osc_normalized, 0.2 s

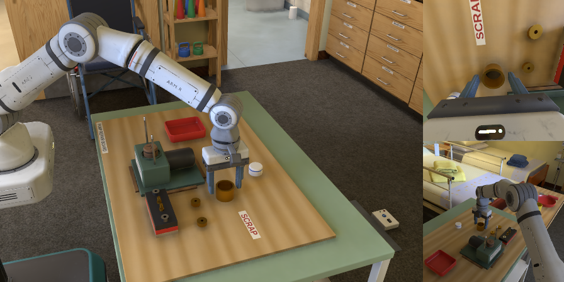R 634 -332 45, 0 0 -100, -100 -4 0, 66. Base. Camera 367 -1162 746, 23 81 -54, 96 -27 0

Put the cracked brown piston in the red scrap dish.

[0.005, -0.003, 0.248, 0.000, 0.000, 0.000, -0.19, 0.000, 0.000, 0.000]
